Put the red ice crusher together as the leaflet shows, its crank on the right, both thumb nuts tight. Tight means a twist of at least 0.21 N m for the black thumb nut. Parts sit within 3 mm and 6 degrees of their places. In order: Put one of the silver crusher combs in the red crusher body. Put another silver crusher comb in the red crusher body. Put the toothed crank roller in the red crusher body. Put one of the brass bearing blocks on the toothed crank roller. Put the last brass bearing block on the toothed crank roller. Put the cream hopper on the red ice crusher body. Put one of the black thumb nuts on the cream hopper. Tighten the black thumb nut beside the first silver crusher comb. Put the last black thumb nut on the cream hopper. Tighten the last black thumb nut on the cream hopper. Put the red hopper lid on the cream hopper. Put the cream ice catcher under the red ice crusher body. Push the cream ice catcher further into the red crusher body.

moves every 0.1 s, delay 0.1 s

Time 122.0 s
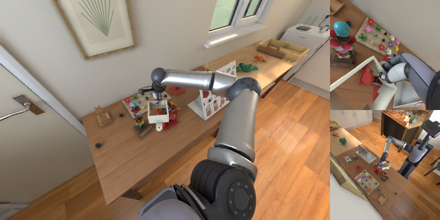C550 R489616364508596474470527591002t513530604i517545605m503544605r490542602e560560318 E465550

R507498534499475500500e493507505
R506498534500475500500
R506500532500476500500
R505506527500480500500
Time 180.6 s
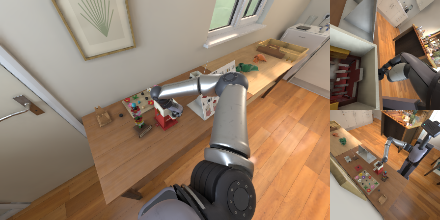C550 R515632351501600499600499494000t508547596i514543604m505538553r492536547e550557322 E465550

Rt501469506i500520503m500498508
Rt501469507i500520503r500499505
Rt502464508i500514502m500500504r500501504
Rt504460509
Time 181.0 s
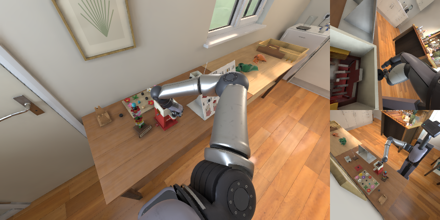C550 R515632351501600500600499495000t508542594i514563607m505536561r492533554e550557322 E465550

Rt506457508i500500499
Rt508454508i499499499
Rt511452507
Rt513450505
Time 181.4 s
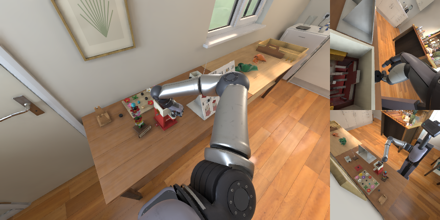C550 R516631352501600499600499495000t509537597i513562606m505536562r492534556e549557323 E465550

Rt515447503
R485504505501491501500t517445501i500500499
R482504507501474502500t517446500
R479504508500457502500e511497495
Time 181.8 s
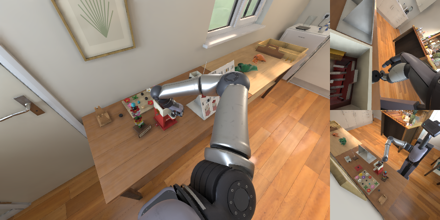C550 R515631352501600500600499509000t511537601i513562605m505536562r492534556e549557323 E465550

R479504508500446502500t515447500e519500492
R480504506500442502500t517447499e528504488
R481504504500441502500t518447499e535508484
R482504501501449501500t520449499e534512484
